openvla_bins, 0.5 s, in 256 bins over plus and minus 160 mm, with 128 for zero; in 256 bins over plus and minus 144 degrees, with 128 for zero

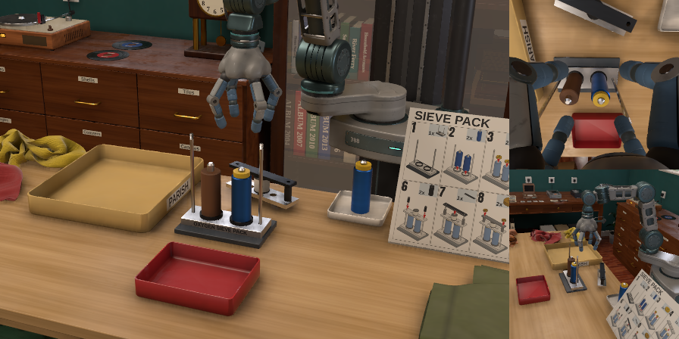R -21 -114 1613, 0 92 39, 44 35 -83, 89, tips 0 -54 157, 54 0 157, 0 54 157, -54 0 157. Base. Camera 777, 1 -92 -39

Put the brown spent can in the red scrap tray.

74 139 102 128 128 128 142 128 128 128 128 128 128 128 128 128 128 128 128 128 128 128
